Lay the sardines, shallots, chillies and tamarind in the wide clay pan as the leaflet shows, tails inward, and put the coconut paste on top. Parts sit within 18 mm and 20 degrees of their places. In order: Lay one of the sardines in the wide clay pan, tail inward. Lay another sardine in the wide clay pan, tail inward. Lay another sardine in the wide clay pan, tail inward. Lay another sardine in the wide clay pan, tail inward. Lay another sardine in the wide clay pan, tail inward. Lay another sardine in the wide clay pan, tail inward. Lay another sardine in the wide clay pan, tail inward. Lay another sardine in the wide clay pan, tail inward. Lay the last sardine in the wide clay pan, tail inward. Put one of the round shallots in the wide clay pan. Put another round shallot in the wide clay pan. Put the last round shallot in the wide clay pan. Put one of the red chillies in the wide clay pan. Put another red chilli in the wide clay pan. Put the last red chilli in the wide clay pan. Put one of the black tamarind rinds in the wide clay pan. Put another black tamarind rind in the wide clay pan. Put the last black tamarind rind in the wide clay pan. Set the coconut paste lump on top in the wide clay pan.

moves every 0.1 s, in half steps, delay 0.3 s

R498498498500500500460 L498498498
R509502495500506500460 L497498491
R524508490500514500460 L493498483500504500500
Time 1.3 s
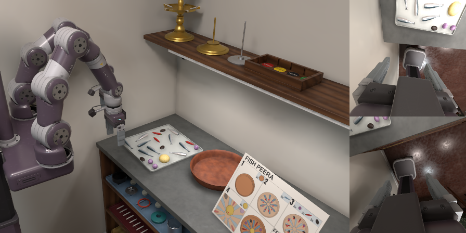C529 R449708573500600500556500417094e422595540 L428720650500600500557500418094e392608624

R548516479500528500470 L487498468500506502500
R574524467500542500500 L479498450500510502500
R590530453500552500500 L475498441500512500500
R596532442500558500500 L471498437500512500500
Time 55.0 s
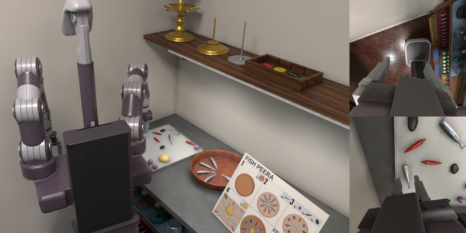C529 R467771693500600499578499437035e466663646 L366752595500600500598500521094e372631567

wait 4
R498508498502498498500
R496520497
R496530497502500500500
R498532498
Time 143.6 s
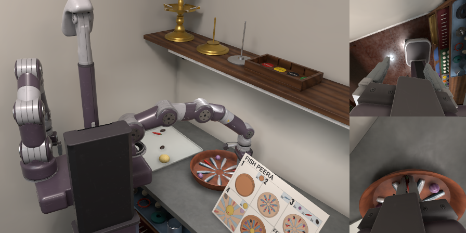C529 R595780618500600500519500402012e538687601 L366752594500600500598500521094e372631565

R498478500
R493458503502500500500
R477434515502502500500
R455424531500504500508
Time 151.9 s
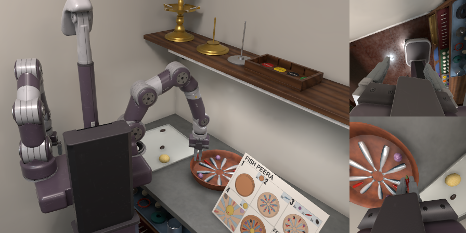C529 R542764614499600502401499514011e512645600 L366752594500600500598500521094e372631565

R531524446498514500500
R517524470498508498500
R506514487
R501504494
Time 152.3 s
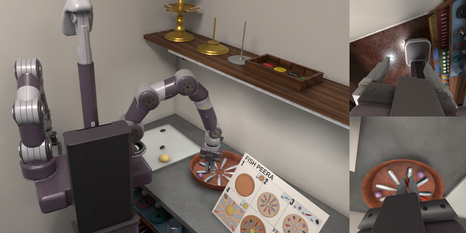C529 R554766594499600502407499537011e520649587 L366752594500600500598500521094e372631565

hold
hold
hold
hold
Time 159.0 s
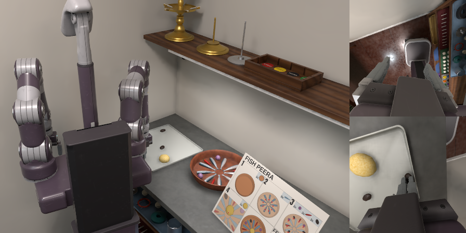C529 R470779640500600500416500446007e469653629 L366752595500600500598500521094e372631566

hold
hold
hold
hold
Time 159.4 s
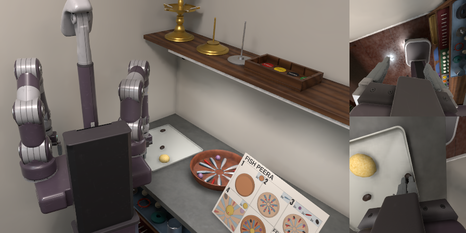C529 R470779640500600500416500446007e469653629 L366752595500600500598500521094e372631566

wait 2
R500488498
R500476498
R502464502
R503462507500500500528
R504470513
R504484513
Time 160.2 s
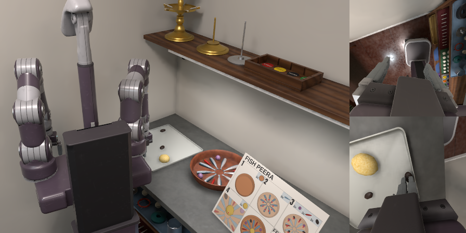C529 R470776640500600500416500446007e469651627 L366752595500600500598500521094e372631566

R505494509
hold
hold
hold
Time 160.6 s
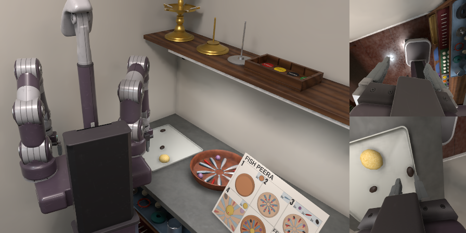C529 R471771642500600500416500446035e469647624 L366752594500600500598500521094e372631566

hold
R498498498502490500474
R498498498502476500500
R499498496500456500500
R499500494500440500500
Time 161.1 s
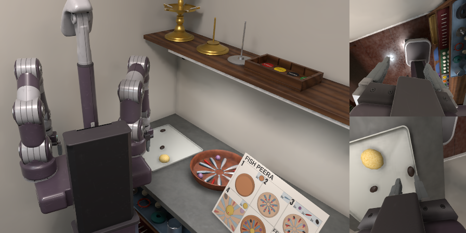C529 R471771642500600500416500446031e469647624 L366752595500600500598500521094e372631565

R499500494500430500500
R499500496500424500500
R499498496500422500500
R499498496500422500500
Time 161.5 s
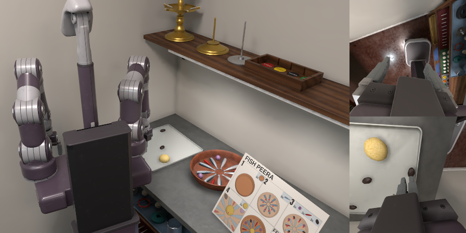C529 R471771642500600500439500421009e469647624 L366752595500600500598500521094e372631565

R499498496500422500500
R499500496500422500500
R499500496500422500500
R499500494500422500500
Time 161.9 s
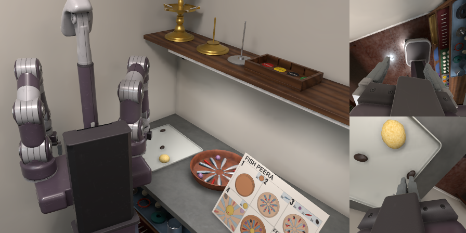C529 R471771641500600500490500400009e469647624 L366752595500600500598500521094e372631565

R499500496500422500500
R499500496500422500500e501500496
R499500496500422500500
R499500496500422500500
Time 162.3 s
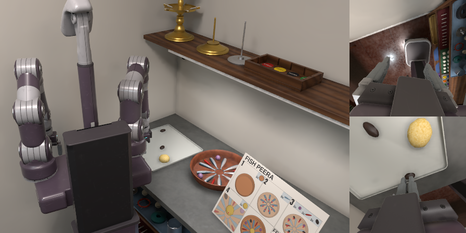C529 R470772641500600500545500411009e468647624 L366752595500600500598500521094e372631565

R499500496500420500500e501502494 Le500500502
R501502496500420500500
R501500496500422500500
R498500498500422500500
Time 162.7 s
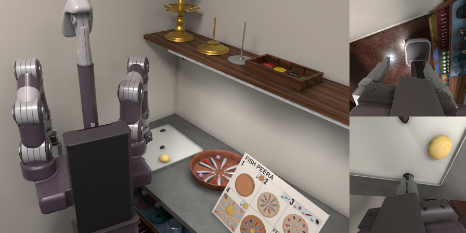C529 R470772640500600500586500449009e468647623 L366752594500600500598500521094e372631565

R498502498500424500500
R500502498500426500500e501504496 Le500500502
R500502498500436500500
R500502498500448500500
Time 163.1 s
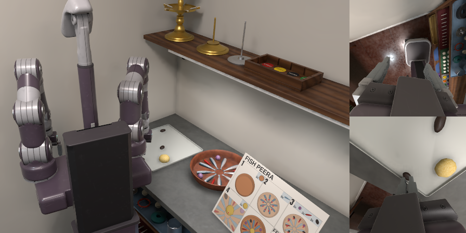C529 R470772640500600500600500503009e468647623 L366752594500600500598500521094e372631565

R498502498500464500500
R500502498502478500500
R500502498502488500500
R500500498500496500500
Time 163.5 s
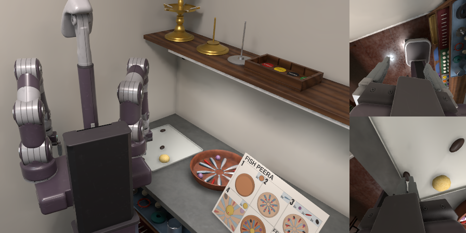C529 R470773640500600500590500544009e468648623 L366752594500600500598500521094e372631565

hold
hold
R500504498
R500510498
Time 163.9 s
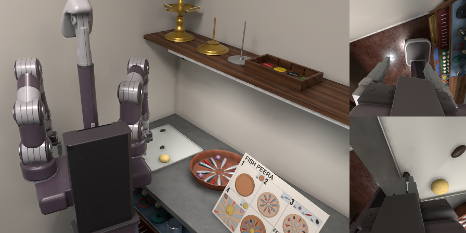C529 R470774640500600500586500551009e468649623 L366752595500600500598500521094e372631565

R500516498
R498518498
R498516498
R500512498
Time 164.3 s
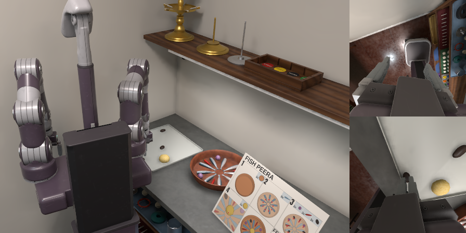C529 R470775640500600500586500551009e468650624 L366752594500600500598500521094e372631565

R500506498
R500502498
hold
R500500498
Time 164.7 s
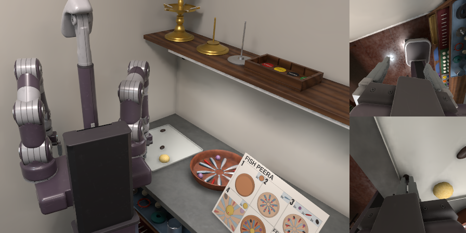C529 R470779640500600500586500551009e469653626 L366752595500600500598500521094e372631565

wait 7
R504500501
R508500503
R509500507
R511500508500498500500
R511500506
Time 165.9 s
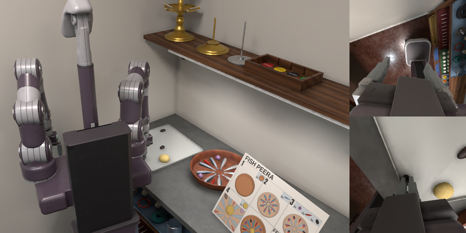C529 R470779640500600500586500551009e469653627 L366752595500600500598500521094e372631565

R508500503
hold
hold
hold
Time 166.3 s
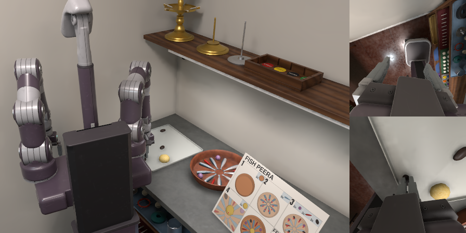C529 R473779641500600500586500551009e470654627 L366752594500600500598500521094e372631565

R498480498
R498460500500500500526
R494456501
R490466502500502500500
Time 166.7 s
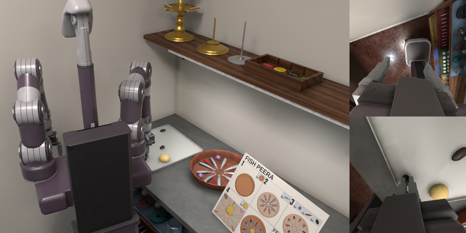C529 R473779641500600500586500551009e471654627 L366752595500600500598500521094e372631565

R492482501
hold
hold
hold
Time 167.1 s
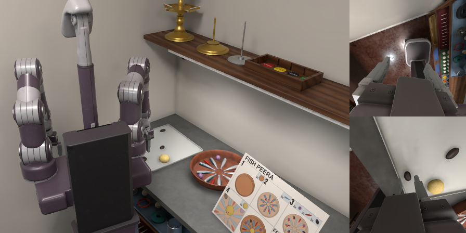C529 R472771642500600500586500551035e469647623 L366752594500600500598500521094e372631565

hold
R500510498500496500496
R500524498500492500500
R500534498500492500500
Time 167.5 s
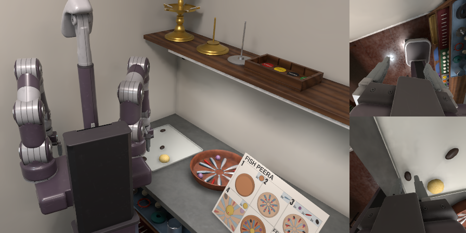C529 R471771642500600500586500551035e469647622 L366752595500600500598500521094e372631565

R500534500500492500500
R500532498
R500526498
R500516498502500500500
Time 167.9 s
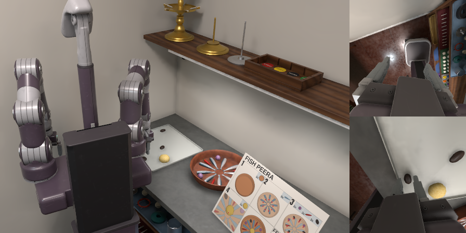C529 R472777642500600500584500555031e469651626 L366752595500600500598500521094e372631565

R498508498
hold
hold
hold
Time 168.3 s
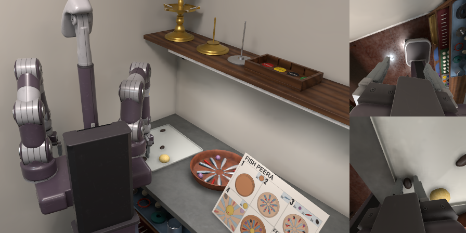C529 R472782642500600500583500556031e470656629 L366752595500600500598500521094e372631565

R500498498500500500488
hold
hold
hold
hold
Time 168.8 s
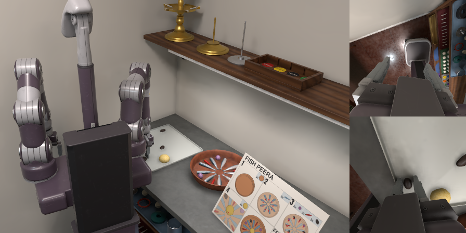C529 R472782642500600500583500556022e470656629 L366752595500600500598500521094e372631565

hold
R500480498
R505456497
R526430492500494500500
R553418482500486500500
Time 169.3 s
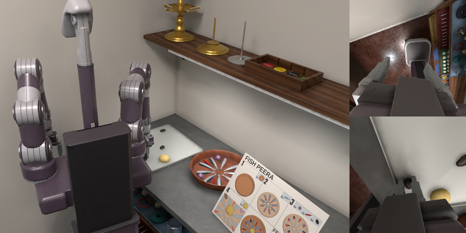C529 R472782642500600500583500556021e470656629 L366752595500600500598500521094e372631565

R588432471500474500500
R611458465498466500500
R625482463498460500500
R630494462498454500500
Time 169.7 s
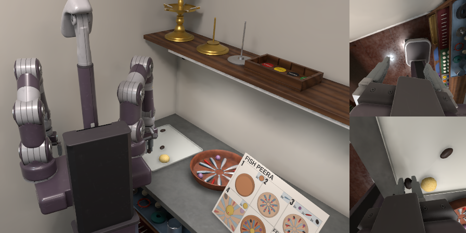C529 R479767640500600501579500561021e473645620 L366752595500600500598500521094e372631565

R630498460500452498500
R630500460500454498500
R630502460501456496500
R626506461499460496500
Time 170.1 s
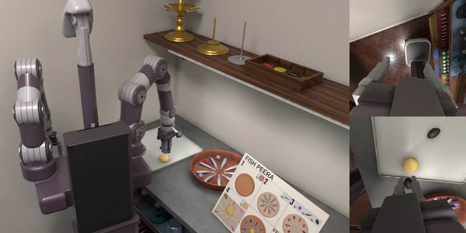C529 R505764633498600500557501582021e487642612 L366752595500600500598500521094e372631565

R609514464498470498500
R589520472498478498500
R560524481501486496500
R532524489
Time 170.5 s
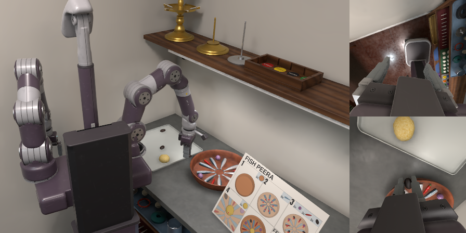C529 R530765625499600500531500595021e502646606 L366752594500600500598500521094e372631565

hold
R502504498
hold
R498500498
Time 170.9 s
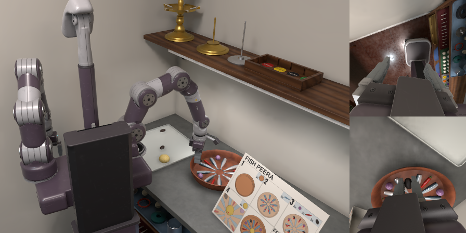C529 R541770622499600500523500597021e511652604 L366752594500600500598500521094e372631565

hold
hold
hold
hold
hold
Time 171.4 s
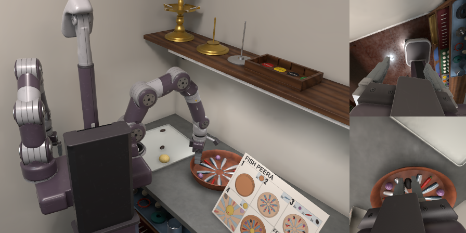C529 R541770622500600500523500597021e511652604 L366752594500600500598500521094e372631565

R498498500
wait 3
R500510500
R500522498
R500530498
R500532498
R498530498
R498524498
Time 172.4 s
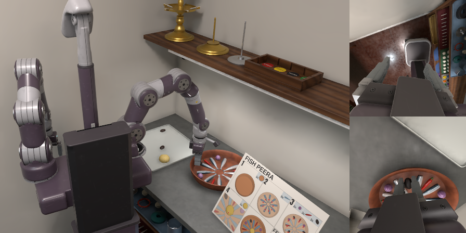C529 R542773621500600500523500597021e512654605 L366752594500600500598500521094e372631565

R498514500
R498508500500500500506
hold
hold
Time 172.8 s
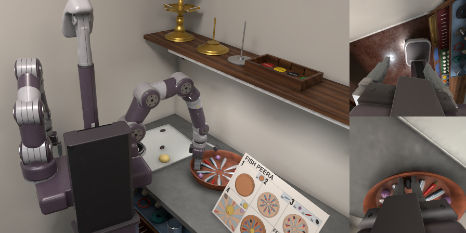C529 R542779621500600500523500597021e515659606 L366752594500600500598500521094e372631565

hold
R498478498
R496456501500502500500
R483430516500518498500
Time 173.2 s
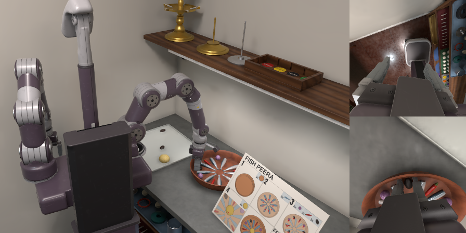C529 R542780621500600500523500597027e515660607 L366752594500600500598500521094e372631565

R464420535498538500509
R445436554498558500500
R433464568500572500500
R430488572500580500500
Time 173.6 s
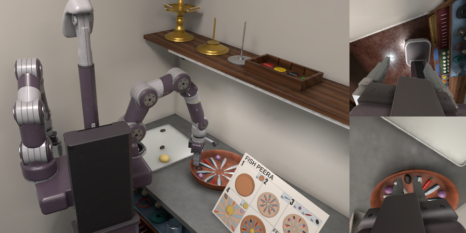C529 R540770624501600500532500595027e511654606 L366752594500600500598500521094e372631565

R433496568500582502500
R435500565502582502500
R435500565502582500500
R433500564502582500500
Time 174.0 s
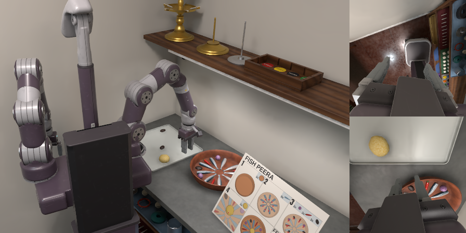C529 R526763637501600499574500567036e500647611 L366752595500600500598500521094e372631565

R433500566502582500500
R430504570502582502500
R428508572502578502500
R433516566502566500500
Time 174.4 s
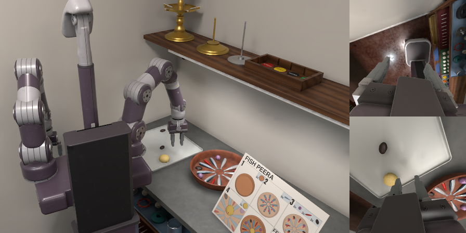C529 R513764651501600499599499515036e493647619 L366752595500600500598500521094e372631565

R443526556500550500500
R460530536502530502500
R479526519502516502500
R491516505
